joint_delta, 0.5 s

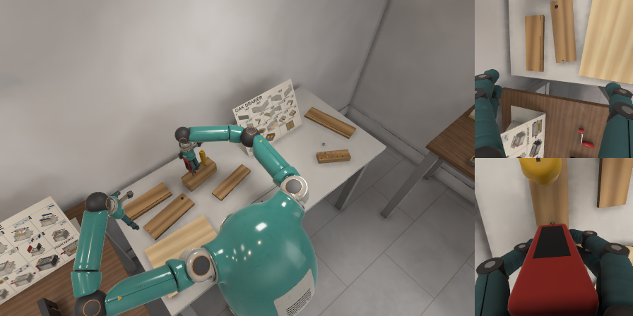R joints 107 34 -69 70 90 -95 -128, 568 -31 160, -1 0 -100, -99 -12 1, 35, tips 0 -27 144, 12 25 146, -12 25 146. L joints 143 109 -97 117 116 -84 37, 420 331 336, 28 -23 -93, -96 -2 -28, 126, tips 0 80 143, 12 -79 144, -12 -79 144. Torso joints 431. Base. Camera -287 307 1403, 48 -36 -80, -61 -79 -2

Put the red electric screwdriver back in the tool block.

R489497497502493509500485t500523492i500480493m500482495 Lt500501500i500500500m500500500 B500500500
